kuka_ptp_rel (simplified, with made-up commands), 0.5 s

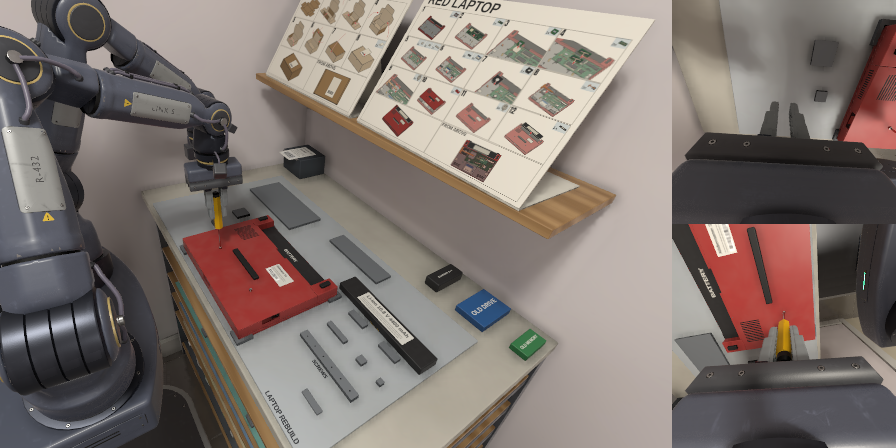R joints -85 57 -63 93 34 70 111, 366 86 149, 0 0 -100, -100 9 0, 16. L joints -32 27 -57 105 5 52 -22, 420 323 103, 0 0 -100, 0 -100 0, 15. Torso joints 458. Base. Camera 134 -632 620, 53 64 -55, 81 -58 10

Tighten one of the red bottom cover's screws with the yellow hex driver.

R: PTP_REL {A1 -3.01, A2 6.32, A3 -8.56, A4 0.08, A5 8.27, A6 4.90, A7 37.32}
R: GRIP(0.1)
L: PTP_REL {A1 -0.05, A2 0.01, A3 -0.01, A4 -0.01, A5 -0.01, A6 0.02, A7 0.05}
